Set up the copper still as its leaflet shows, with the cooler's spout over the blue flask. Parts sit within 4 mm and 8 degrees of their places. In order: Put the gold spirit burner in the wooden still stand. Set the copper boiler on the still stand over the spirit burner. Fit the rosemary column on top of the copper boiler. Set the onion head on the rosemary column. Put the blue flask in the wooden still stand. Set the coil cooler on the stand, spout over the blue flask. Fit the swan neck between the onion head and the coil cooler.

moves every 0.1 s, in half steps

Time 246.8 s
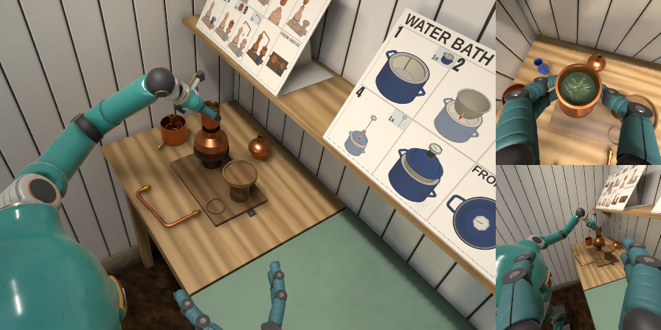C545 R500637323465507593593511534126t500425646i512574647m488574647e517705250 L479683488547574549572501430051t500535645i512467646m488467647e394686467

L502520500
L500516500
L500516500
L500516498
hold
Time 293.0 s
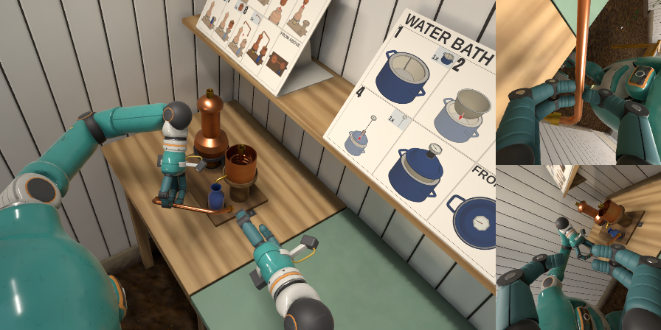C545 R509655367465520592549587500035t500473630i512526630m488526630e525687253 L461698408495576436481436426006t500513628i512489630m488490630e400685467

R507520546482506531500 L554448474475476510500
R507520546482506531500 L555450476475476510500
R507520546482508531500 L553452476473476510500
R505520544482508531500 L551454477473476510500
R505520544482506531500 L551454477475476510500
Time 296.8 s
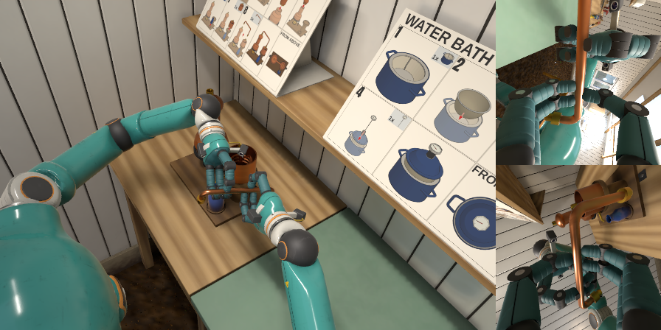C545 R509670401464531588486591462010t500485630i512512631m488512631e535680281 L495666392524531408531408477006t500513628i512490630m488490630e418686462

Rt500500499i500499499m500499499
Rt500504497i500496497m500496497
Rt500509494i500493495m500493495
Rt500512492i500491494m500490494
Rt500511493i500491495
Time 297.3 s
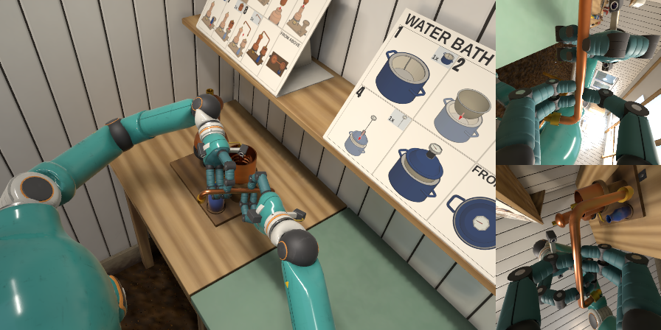C545 R509670401464531588486591462006t500487628i512510630m488511630e535680281 L495666392524531408531408477006t500513628i512490630m488490630e418686462

Rt500511494i500490496m500490495
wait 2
Ri500490495m500490495
hold
Lt500495498i500506496m500505497
Lt500500501i500501500m500501500
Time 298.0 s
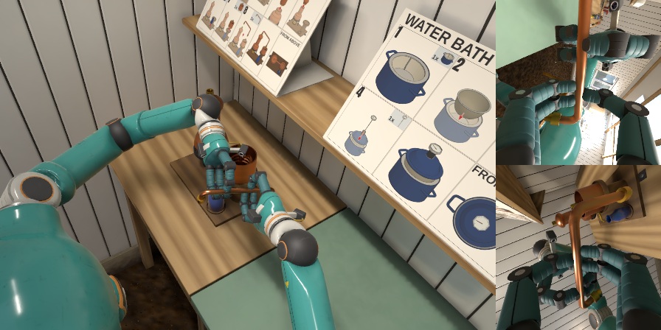C545 R509670401464531588486591462006t500487629i512510630m488510630e535680281 L495666392524531408531408477006t500513628i512490630m488490630e418686462

Lt500501500i500499500m500499500
Lt500503499i500497500m500497500
Lt500504499i500496499m500496499
Lt500508500i500491500m500491500
Lt500508501i500490500m500490500
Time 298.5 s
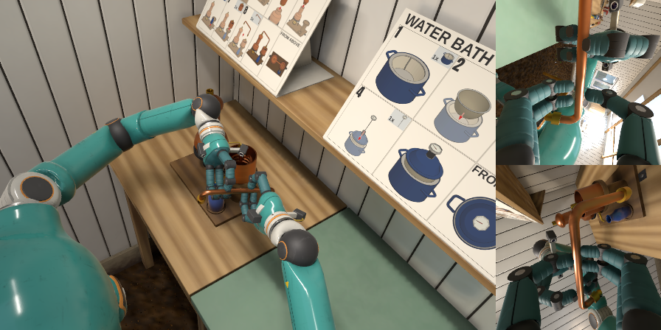C545 R509670401464531588486591462006t500487629i512510630m488510630e535680281 L495666392524531408531408477017t500519628i512485630m488485630e418686462

hold
hold
hold
hold
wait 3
L497496512
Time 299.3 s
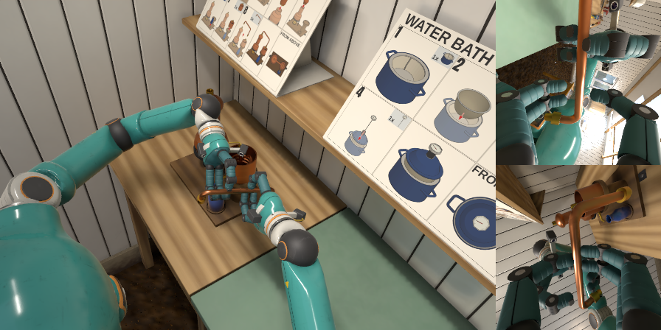C545 R509670401464531588486591462006t500487629i512510630m488510630e535680281 L495666392524531408531408477030t500525629i512477630m488477630e418686462

L492492527
L488488537
L489488539
L488492531
L483496517
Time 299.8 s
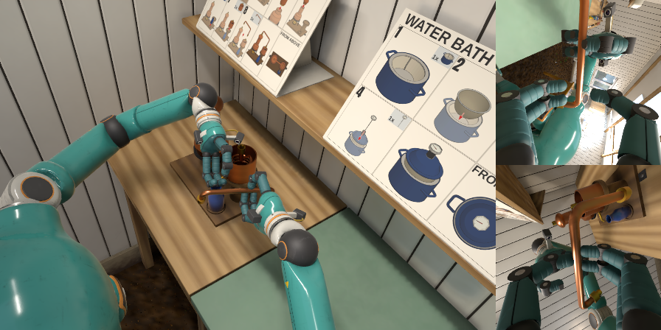C545 R509670401464531588486591462006t500487629i512510630m488510630e535680281 L493663400525531408531408477030t500525629i512477630m488477630e415684463

L470504508
L454508503
R499496510500502500500 L434514500
R499492520500506498500 L418518499
R498490528500510496500 L406520502
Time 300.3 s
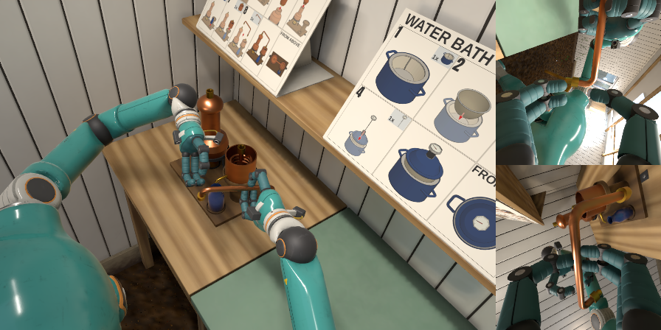C545 R509670402465531589485591462006t500487629i512510630m488510630e535679283 L480666402525531408531408477030t500525629i512477630m488477630e400686467

R494488534500512496500 L402518503500502500500
R491484549500518496500 L406516502
R492480565500524496500 L418514501
R491476577498530494500 L438510500
R490476585498536494500 L454508499
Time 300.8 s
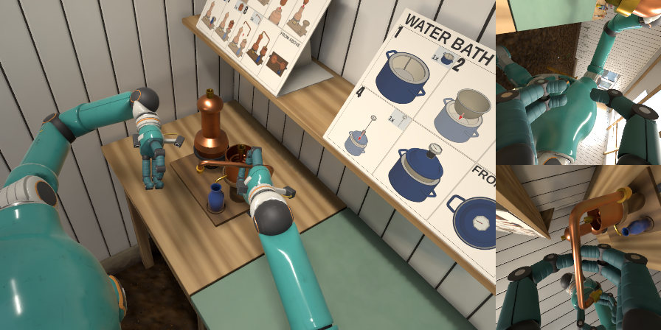C545 R508665419485533593482592465006t500487629i512510630m488510630e535671297 L454670402525531408531408477030t500524629i512477630m488477630e374686466

R490476585498538496500 L468504500
R492478583498538498500 L478504501
R493478577496538498500 L490502501500502500500
R493482573494538500500
R490482567494538500500
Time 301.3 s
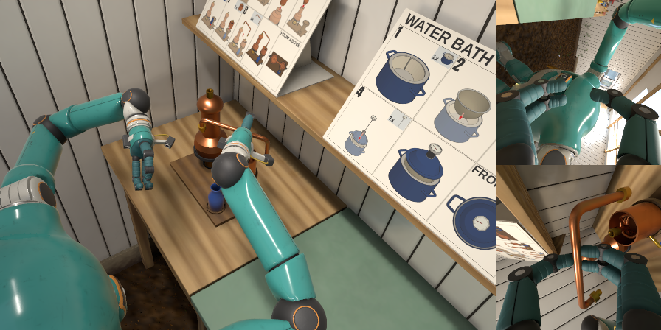C545 R506659438515536592474591469006t500487629i512510630m488510630e527664325 L449671402524531408531408477030t500524629i512477630m488477630e369687465

R488484561494538502500
R486486555494538502500 L498500500
R485488551492538505500
R483490549490538505500
R481492547488536505500
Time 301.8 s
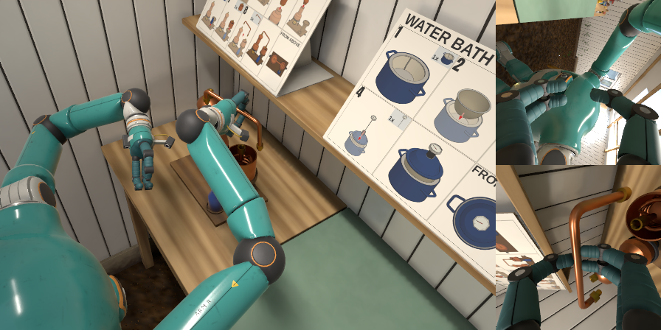C545 R504655456546543578460588475006t500487629i512510630m488510630e509654348 L449671402524531408531408477030t500524629i512477630m488477630e369687465

R481494543488536507500
R481496539488534507500
R480500535490528507500
R484502529490524505500
R489502521492516505500
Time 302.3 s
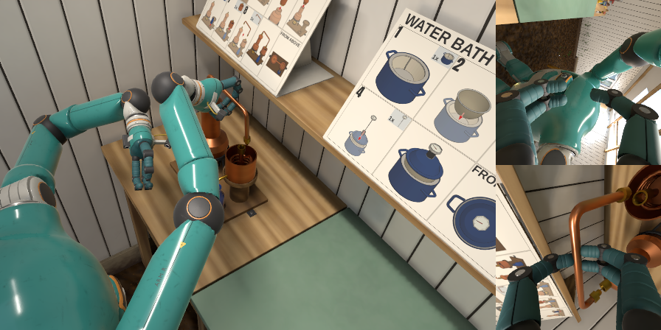C545 R499655466563553557448583480006t500487629i512510630m488510630e481646363 L449671402524531408531408477030t500524629i512477630m488477630e369687465

R491500513496510502500
hold
hold
hold
R502502500
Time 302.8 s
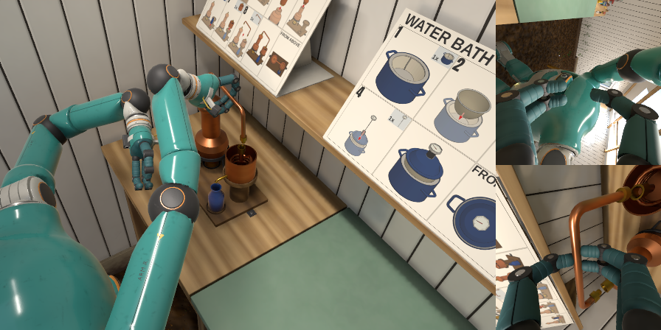C545 R498655467565555553446582481006t500487629i512510630m488510630e472644366 L449671402524531408531408477030t500524629i512477630m488477630e369687465

hold
R500500500
hold
Rt500510495i500490494m500490494
hold
R500504500498502504500
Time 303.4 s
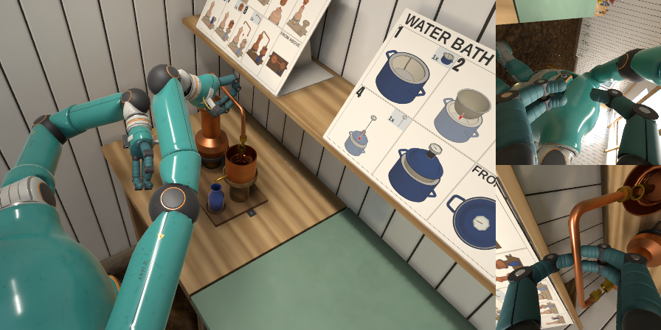C545 R498655467565555553446582481006t500487629i512510630m488510630e472644366 L449671402524531408531408477030t500524629i512477630m488477630e369687465

R500510500498502506500
R498514500498500506500
R500516500498500506500
R500514500
R500514500
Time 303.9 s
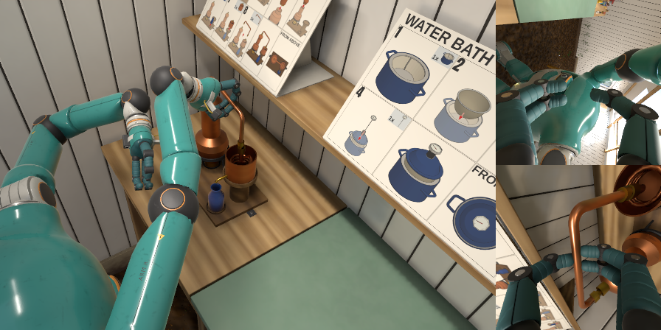C545 R498658467562558552442579480006t500487629i512510630m488510630e472645366 L449671402524531408531408477030t500524629i512477630m488477630e369687465

R500514498
R500514498
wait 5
Rt500505497i500495497m500495497
Rt500499500i500499500m500499500
R500500500t500498500i500501500m500501500
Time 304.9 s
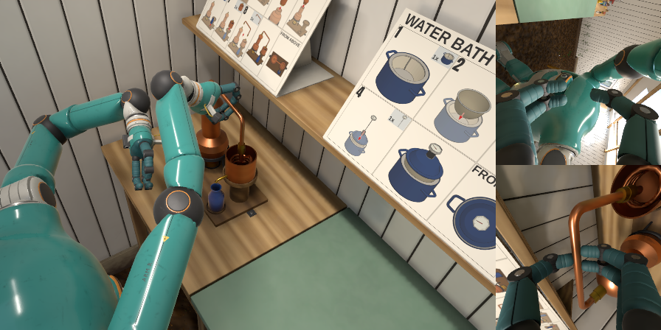C545 R498661467562558552442579481007t500486629i512510630m488511630e474647366 L449671402524531408531408477030t500524629i512477630m488477630e369687465

Rt500498500i500503500m500503500
Rt500497500i500504500m500504500
Rt500493500i500510500m500509500
Rt500491501i500510500m500510500
Rt500494501i500508500
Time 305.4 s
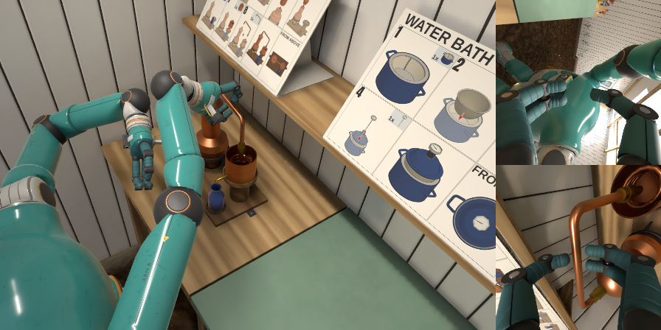C545 R498661467562558552442579481023t500478629i512519631m488519631e474647366 L449671402524531408531408477030t500524629i512477630m488477630e369687465

Rt500497500
hold
hold
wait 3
R491492493t500493500i500508500m500508500
R483484485t500488505i500515508m500515508
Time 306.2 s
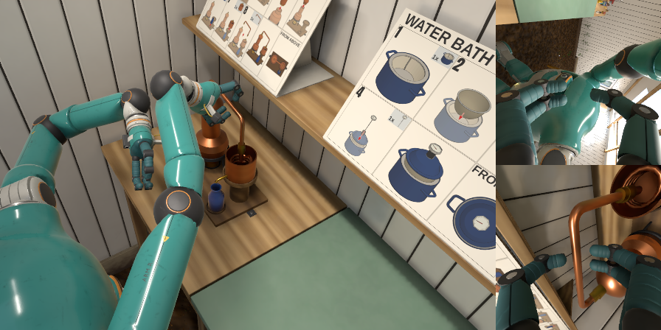C545 R498660466562558552442579481032t500474629i512524631m488524631e475647366 L449671402524531408531408477030t500524629i512477630m488477630e369687465

R477478480t500487508i500514508
R476476478t500491507
R481480479500498500500
R487488481502496502500
R496490470504494502500
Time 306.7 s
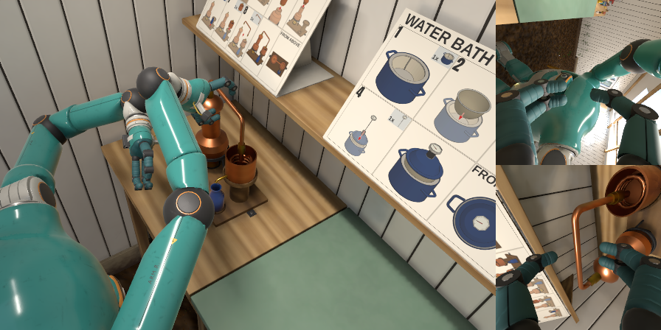C545 R492655461561558553442579480059t500461638i512538639m488538638e480645363 L449671402524531408531408477030t500524629i512477630m488477630e369687465

R501490454506490504500
R508494437506492502500
R509496429
R506496437498502500500
R503496452494506500500e523482478
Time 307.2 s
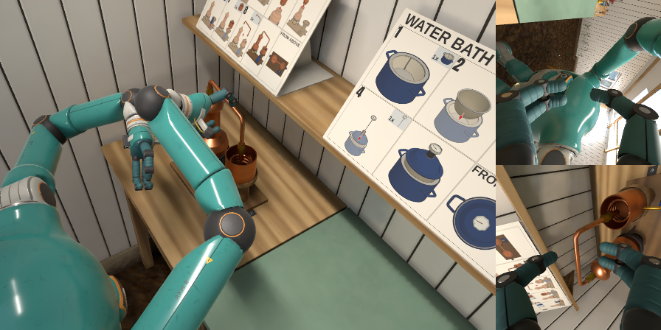C545 R493653445559556559443580481059t500461637i512538639m488538638e499646354 L449671402524531408531408477030t500524629i512477630m488477630e369687465

R502498464494506500500e513476483
R500498470496506498500e505478490
R500498468496506498500e509476483
R502498464496506500500e511470479
R500496466496504500500e511474479
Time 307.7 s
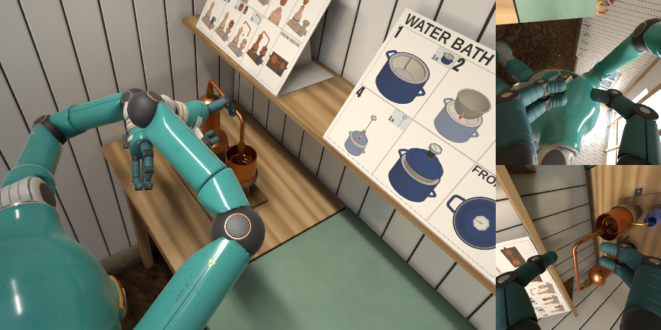C545 R493652435562558553442579481059t500461637i512538639m488538638e502640349 L449671402524531408531408477030t500524629i512477630m488477630e369687465

R500498476e509482483
R501500490e503488492
R500500498
hold
hold
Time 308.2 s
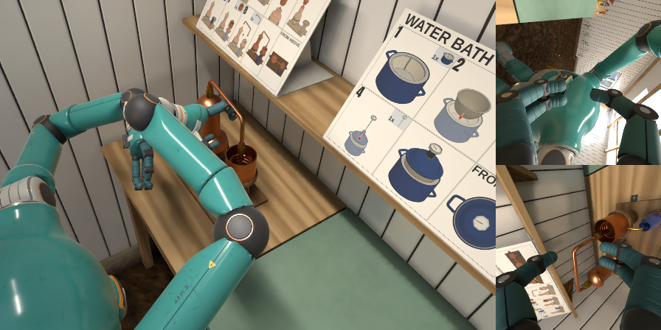C545 R493652432562558552442579481059t500461637i512538639m488538638e503637347 L449671402524531408531408477030t500524629i512477630m488477630e369687465

hold
hold
hold
hold
hold
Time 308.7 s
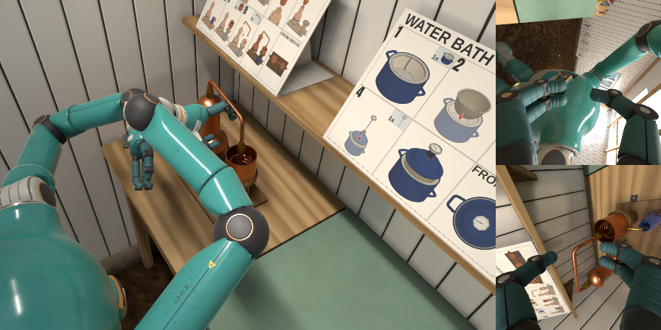C545 R493652432562558552442579481059t500461637i512538639m488538638e503637347 L449671402524531408531408477030t500524629i512477630m488477630e369687465

hold
hold
hold
hold
hold
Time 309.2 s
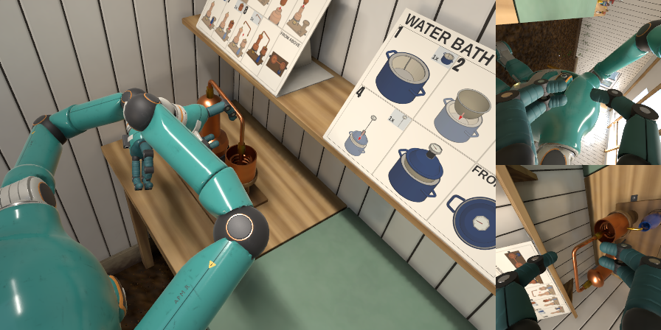C545 R493652432562558552442579481059t500461637i512538639m488538638e503637347 L449671402524531408531408477030t500524629i512477630m488477630e369687465

done
